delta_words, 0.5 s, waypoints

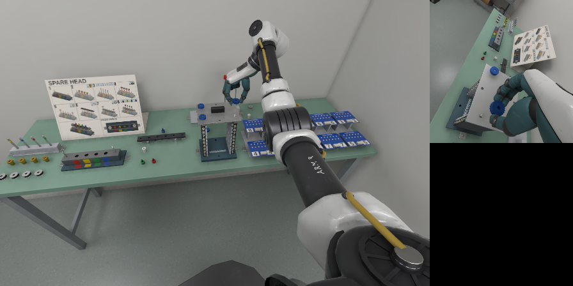R 77 409 632, 0 100 0, -100 0 4, 20, tips 16 27 125, 24 63 125, 6 62 125, -10 43 56, -22 42 51. Base. Head -28 45. Camera 713, 0 71 70, 100 0 0

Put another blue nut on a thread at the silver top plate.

R left 4 down 2 away 4 tipaway 0 close 14t500517496i499492497m500490496r500500500l501500500 B497499501
